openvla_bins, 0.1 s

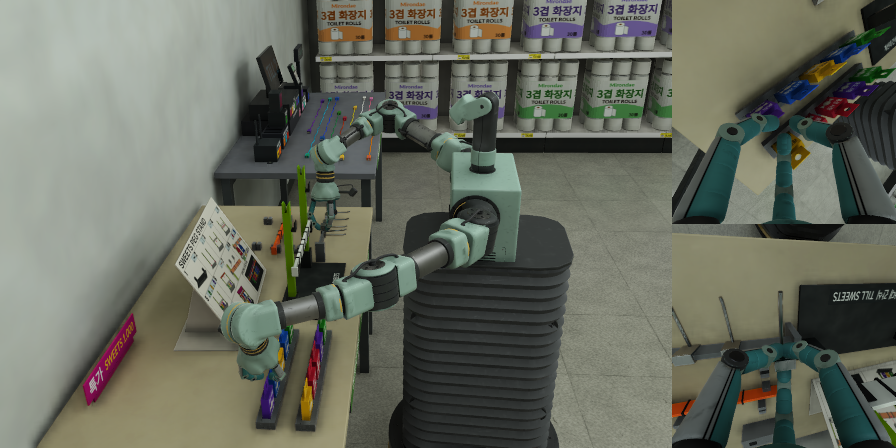R -33 7 2134, 1 97 24, -59 20 -78, 7, tips 0 -8 145, 5 1 145, -18 11 146. L -154 326 1446, 8 57 82, 7 -82 57, 15, tips 0 16 146, 13 -7 146, -13 -8 146. Base. Camera 1052, -3 -90 -44

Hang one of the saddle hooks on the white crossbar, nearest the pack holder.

133 126 111 128 128 128 18 128 128 128 128 128 128 128 128 128 128 128 128 128 128 128 27 128 128 128 128 128 128 128 128 128 128 128 128
